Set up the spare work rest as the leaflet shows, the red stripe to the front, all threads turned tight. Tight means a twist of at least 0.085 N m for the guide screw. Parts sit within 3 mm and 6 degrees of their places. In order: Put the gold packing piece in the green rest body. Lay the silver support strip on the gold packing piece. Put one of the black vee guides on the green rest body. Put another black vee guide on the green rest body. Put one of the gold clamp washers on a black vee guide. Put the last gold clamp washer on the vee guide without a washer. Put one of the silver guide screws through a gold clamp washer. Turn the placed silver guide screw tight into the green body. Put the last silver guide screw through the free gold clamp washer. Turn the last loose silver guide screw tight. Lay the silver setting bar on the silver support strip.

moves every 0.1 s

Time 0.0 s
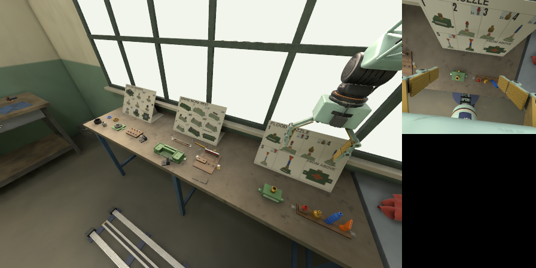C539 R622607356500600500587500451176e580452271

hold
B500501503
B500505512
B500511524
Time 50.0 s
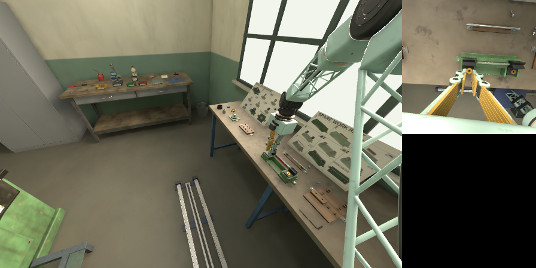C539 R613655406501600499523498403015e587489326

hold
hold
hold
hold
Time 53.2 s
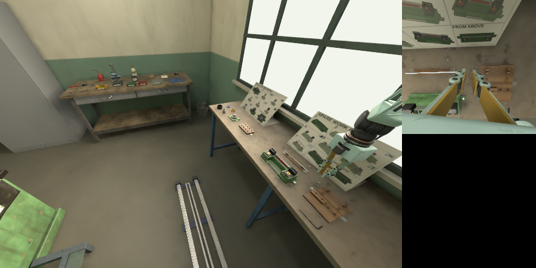C539 R675659362498600501515501401018e625486302

R517515488499501498500
R507508495
hold
hold
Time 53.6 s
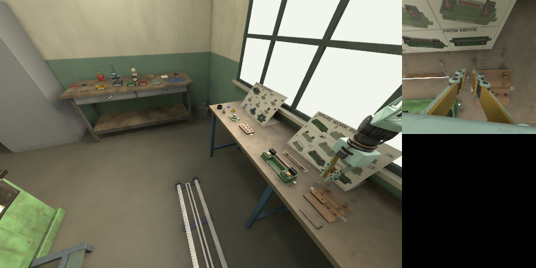C539 R678662360499600500514500401018e628488302

R500500500
hold
hold
hold
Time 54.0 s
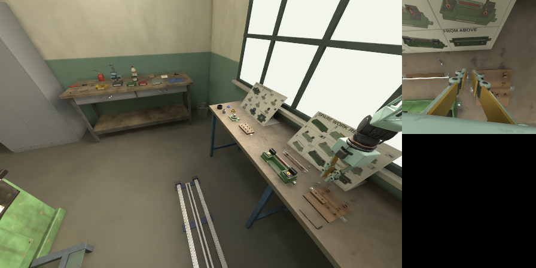C539 R678662359500600500514500401018e628488302

R492508499
R484516498
R479520498500499500500
R480520497
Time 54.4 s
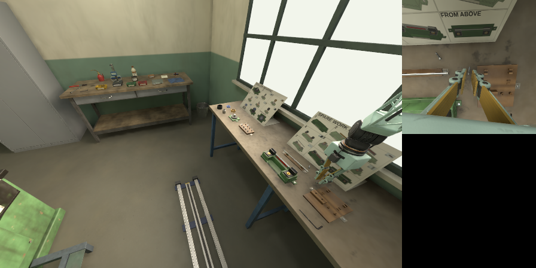C539 R671669359500600500515500401018e627489305

R488518498
R496515499
R500508500
hold
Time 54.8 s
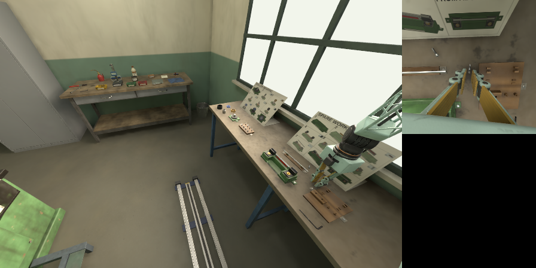C539 R669674358500600500515500401018e628492308

hold
R500501500500500500491
R500501500500500500491
R500501500500500500491
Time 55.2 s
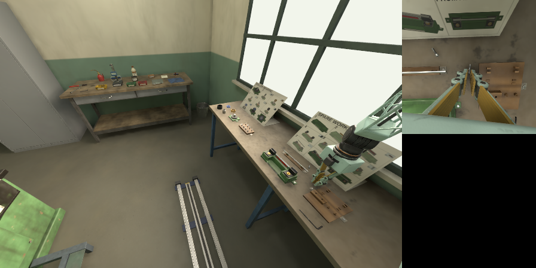C539 R669674358500600500515500401009e627492307

R500501500500500500491
hold
hold
hold
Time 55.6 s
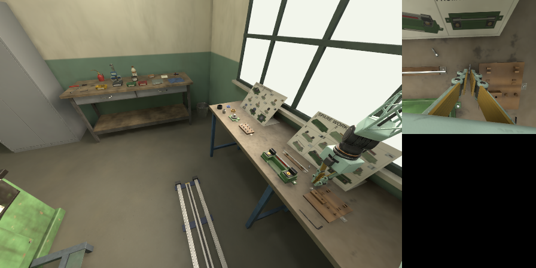C539 R669674358500600500515500401008e628492307

hold
R500486500
R499472500499498501500
R492460501492489502500
